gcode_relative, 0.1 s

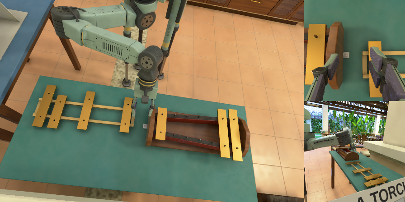R 664 211 927, 40 14 -91, 31 -95 0, 54. Base. Camera 906 266 1592, -41 -5 -91, -39 91 13

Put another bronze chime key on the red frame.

G91 G1 X6.2 Y-23.5 Z-1.0 A-0.1 B-0.1 C0.3 S53.8
